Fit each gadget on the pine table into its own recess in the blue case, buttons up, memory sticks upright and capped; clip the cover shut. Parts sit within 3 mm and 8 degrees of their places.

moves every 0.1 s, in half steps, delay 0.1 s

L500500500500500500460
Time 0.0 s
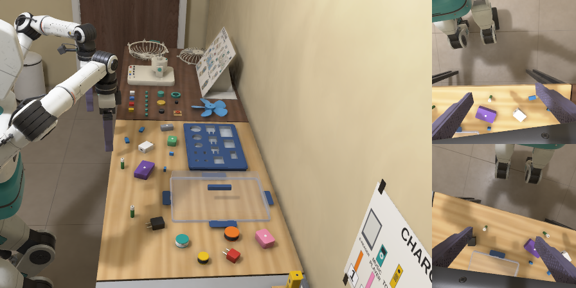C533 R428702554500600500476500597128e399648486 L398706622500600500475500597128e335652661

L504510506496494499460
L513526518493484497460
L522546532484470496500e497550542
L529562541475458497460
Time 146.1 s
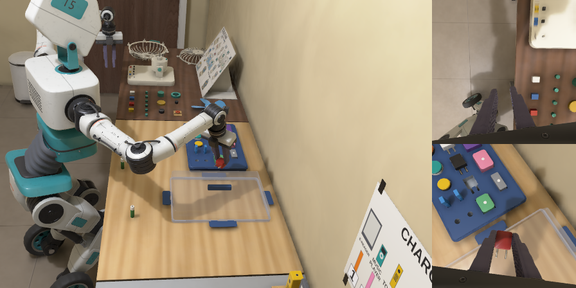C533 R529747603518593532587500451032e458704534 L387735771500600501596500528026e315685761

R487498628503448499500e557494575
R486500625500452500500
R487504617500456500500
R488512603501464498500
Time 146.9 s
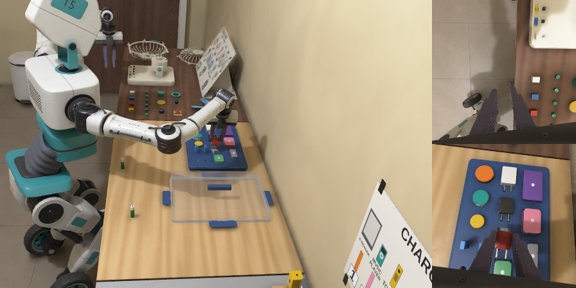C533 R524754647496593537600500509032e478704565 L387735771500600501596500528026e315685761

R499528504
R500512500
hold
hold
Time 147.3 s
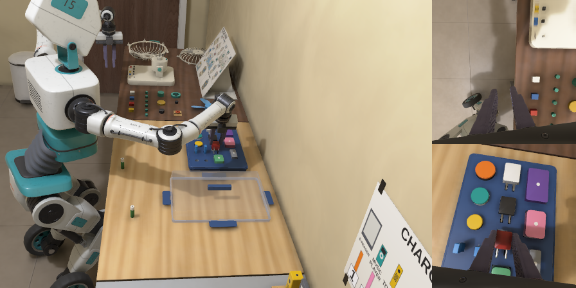C533 R524759648495593537599500512032e478707567 L387735771500600500596500528026e315685761

hold
R499502502
R498504506
R498506506
R499506502
R500506500
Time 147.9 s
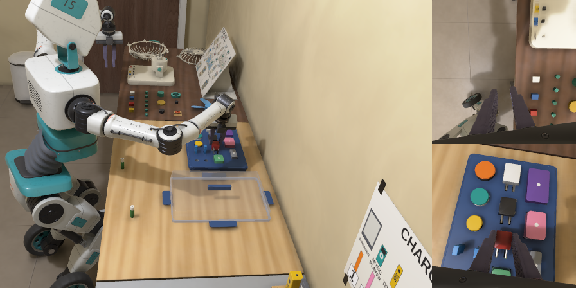C533 R524759649495593537599500512032e478707568 L387735771500600500596500528026e315685761

R500506500
R500508500
R500510500
R500510500
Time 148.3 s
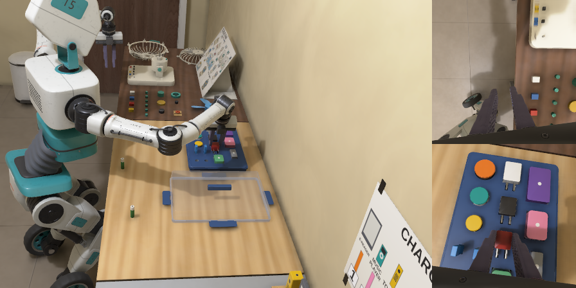C533 R524761649495593537599500512032e478708568 L387735771500600500596500528026e315685761

R500510500
R500510500
R501510498
R501508498
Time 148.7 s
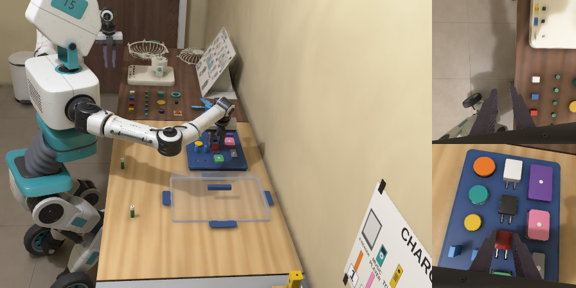C533 R524763649495593537599500512032e478708567 L387735771500600500596500528026e315685761

hold
hold
R500502500500500500510
hold
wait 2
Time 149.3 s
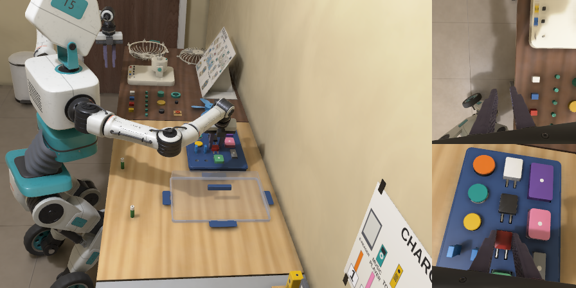C533 R524764649495593537599500512032e478709567 L387735771500600500596500528026e315685761

hold
hold
R499486502
R499464502500498500500
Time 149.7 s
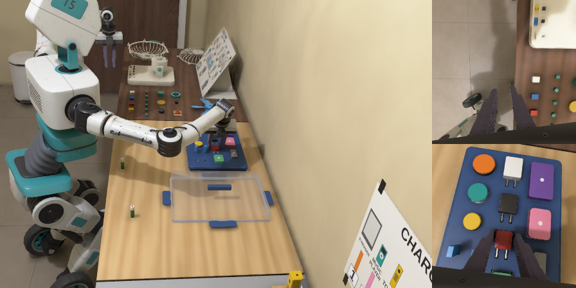C533 R524764649495593537599500512042e478709567 L387735771500600500596500528026e315685761

R491448496496492499500
R476442489495480496500
R456446481493470495500
R436460471491464496500
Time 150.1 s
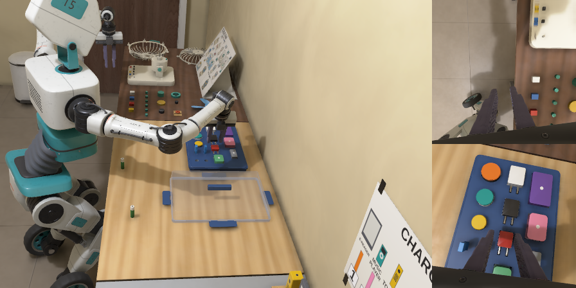C533 R521755648494594535598499519042e478705567 L387735771500600500596500528026e315685761

R416478463488454498500e491484473
R397492456487440499500e487486467
R386500450487432501500e487496467
R387500448488428504500
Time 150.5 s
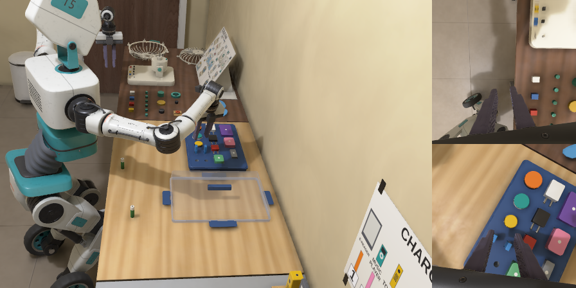C533 R503749641487596524585499552042e476702561 L387735771500600500596500528026e315685761

R388500451491424507500
R390502451492424510500
R389500453493426512500
R389500453495426518500
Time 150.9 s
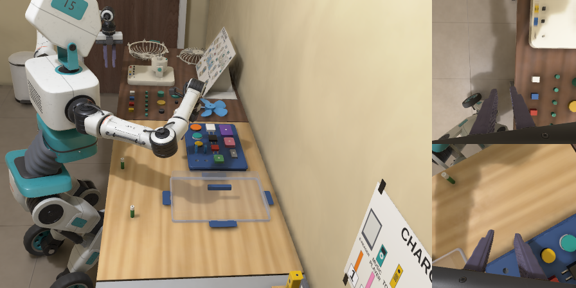C533 R479749630476597506545506589042e474702556 L387735771500600500596500528026e315686761

R388502451496426522500e499502497
R384502449498428523500
R384500449501432524500
R388502451501438526500
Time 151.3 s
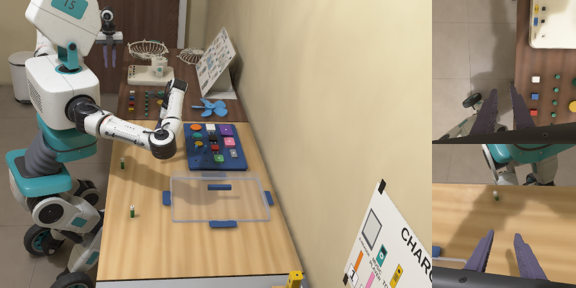C533 R455749619466593487490510599042e474703555 L387735771500600500596500528026e315685761

R401510456501450526500
R417520464500462522500
R441526475502472516500e500510500
R466530487502480511500
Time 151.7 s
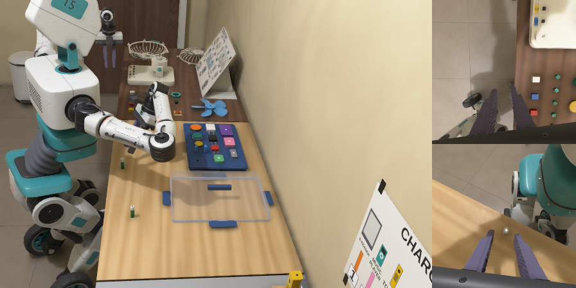C533 R433751610459587473452504588042e474706555 L387735771500600500596500528026e315685761

R485524494501490509500
R494510500500496504500
hold
R500500500
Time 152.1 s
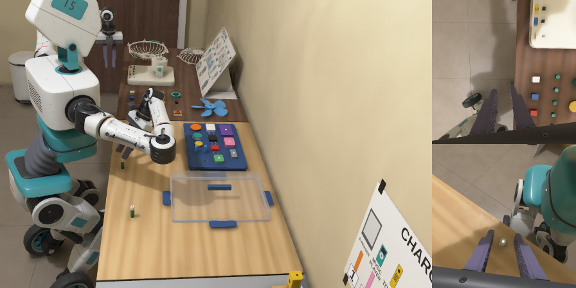C533 R429756608456585470443500582042e474708555 L387735771500600500596500528026e315686761

hold
R500506500500500500490
R502516501
R500524500
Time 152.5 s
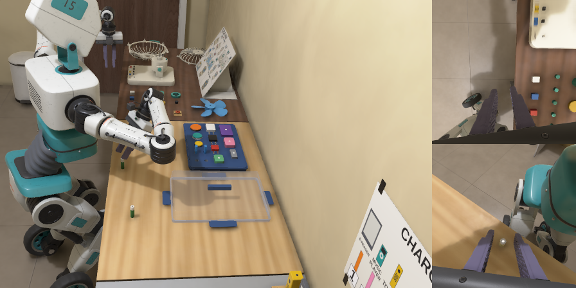C533 R429756608456585470443500582042e474708555 L387735771500600500596500528026e315686761

R500526500
R500524500
R500522500
R500516500
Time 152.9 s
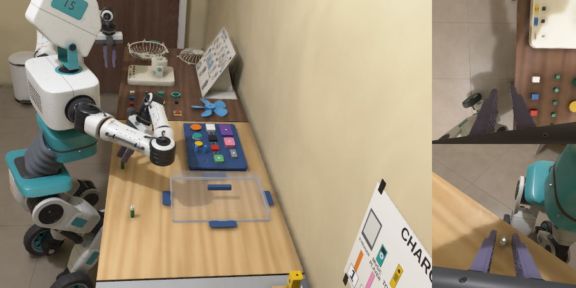C533 R429761608456585470443500582032e473711555 L387735771500600500596500528026e315686761

hold
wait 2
R500500500500500500468
hold
hold
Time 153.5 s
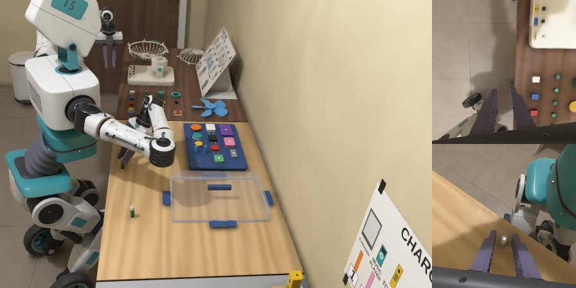C533 R429764608456585470443500582032e473711555 L387735771500600500596500528026e315686761

hold
hold
hold
R500490500500502500500
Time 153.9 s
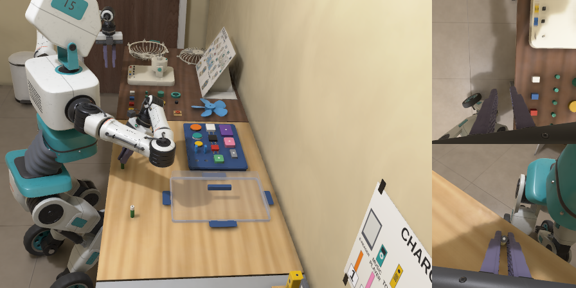C533 R429764608456585470443500582012e473711555 L387735771500600500596500528026e315686761

R502470501
R514454503500508500500
R533448508500518500500
R553456512500526500500
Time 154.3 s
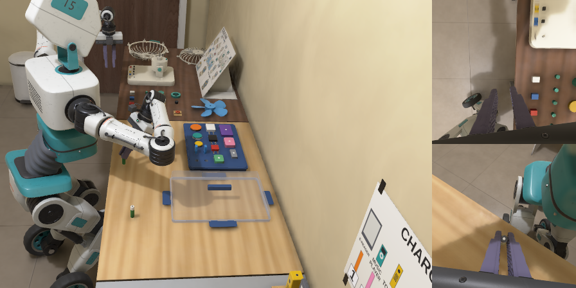C533 R431756609455585472448500585012e473709554 L387735771500600500596500528026e315686761

R573472515500532500500
R592486518498540499500e489490479
R607494522498548499500e491492484
R617500524500554500500e494498489
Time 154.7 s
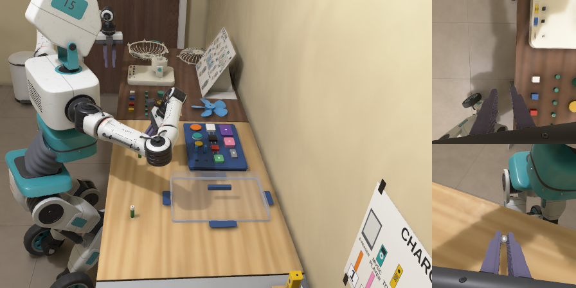C533 R448750612449585486473500596012e471707550 L387735771500600501596499528026e315685761

R619502524501558498500e499498497
R621502525499562497500
R623502526499562497500
R622502528499560497500
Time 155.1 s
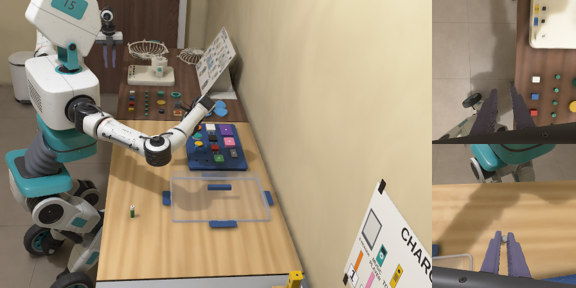C533 R475750618447584509518500598012e470706549 L387735771500600500596500528026e315686761

R622502528499558497500
R615502525499552497500
R601504522500544496500
R583506519500534496500
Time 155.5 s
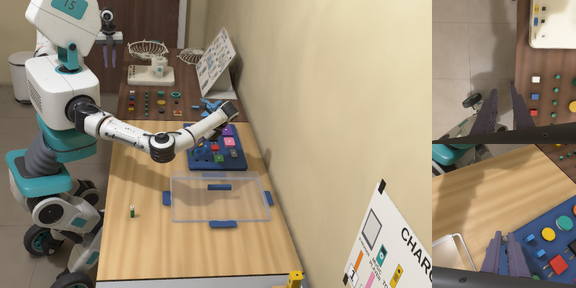C533 R500750623455584529555501583012e473707555 L387735771500600501596499528026e315685761

R564508516499524497500
R544514513501514498500
R523522507501508498500
R509520504
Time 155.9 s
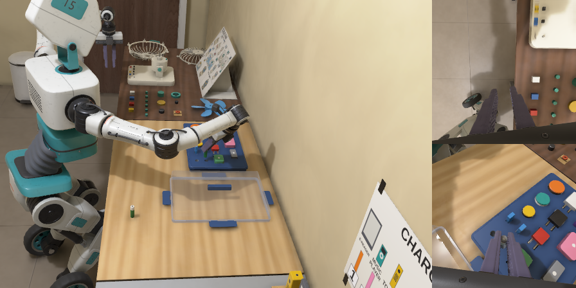C533 R513753625461584536568500574012e476707561 L387735771500600501596500528026e315685761

R502510501
hold
hold
R500500500
R503502499
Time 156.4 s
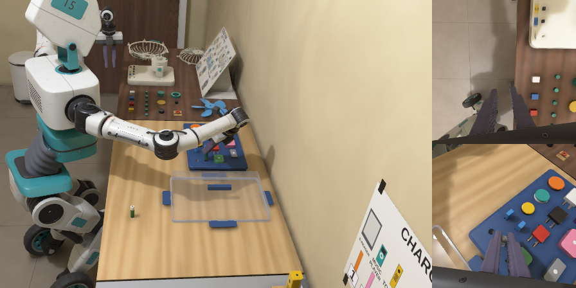C533 R513755626461585536568500573012e476708561 L387735771500600500596500528026e315685761

R503504497
R503506497
R503506499
R500506500
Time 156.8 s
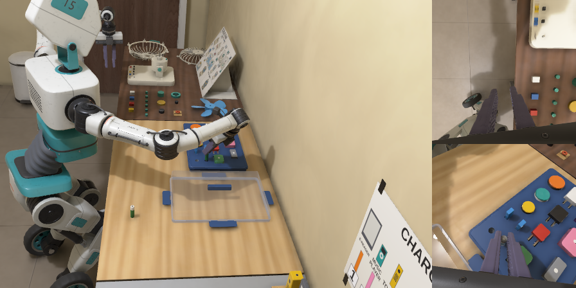C533 R514756625461585536568500573012e476708561 L387735771500600500596500528026e315685761

R500508500
R500510500
R500510500
R500510500
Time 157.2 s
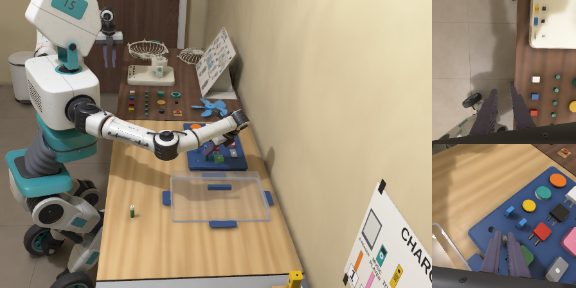C533 R514757625461585536568500573012e476708561 L387735771500600500596500528026e315685761

R500510500e499496497
R500510500
R500508500
R500508500
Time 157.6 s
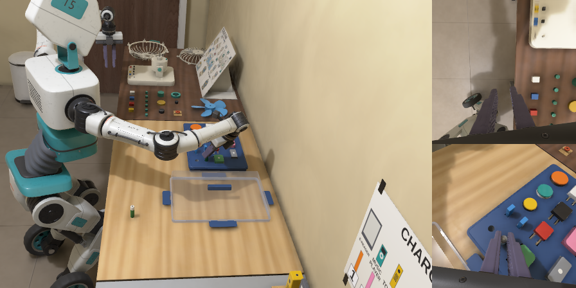C533 R514760625461585536568500573012e476708561 L387735771500600501596500528026e315685761

hold
hold
R500502500499500502520
hold
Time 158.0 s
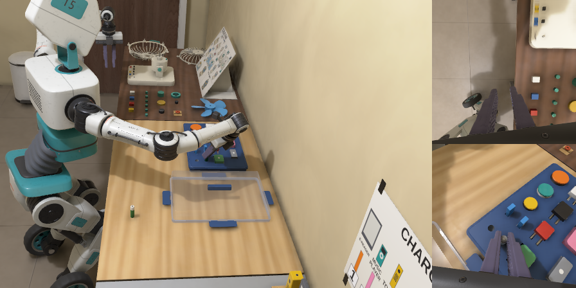C533 R514760625461585537568500573012e476709561 L387735771500600500596500528026e315685761

hold
hold
hold
hold
R500488500
